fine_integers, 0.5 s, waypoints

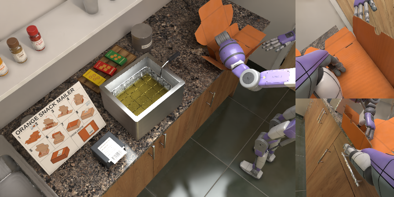R 302 -222 889, 13 17 -98, 57 79 22, 28, tips 55 104 74, 27 140 101, 5 153 102, -18 145 98. L 495 35 927, 1 -2 -100, -4 100 -2, 82, tips 16 2 124, 21 -95 125, 4 -94 125, -13 -96 121. Base. Camera 25 1225 2234, 38 -40 -83, -73 -68 -1
30162,-22194,88944,9322,29051,3122,2755,5525,10399,7429,2663,13981,10149,452,15326,10210,-1763,14488,9758,49458,3485,92673,-703,31355,-277,8174,1552,212,12424,2123,-9525,12513,430,-9399,12548,-1257,-9570,12111,0,0,0

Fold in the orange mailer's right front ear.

37375,-23717,92282,6597,30409,1363,2836,5525,10397,7430,2701,14250,9754,455,15337,10197,-1770,14498,9746,49388,3506,91306,-860,31449,-88,7884,1274,-520,12500,2112,-9436,12507,330,-10168,12717,-1260,-9554,12112,50,-14,-2
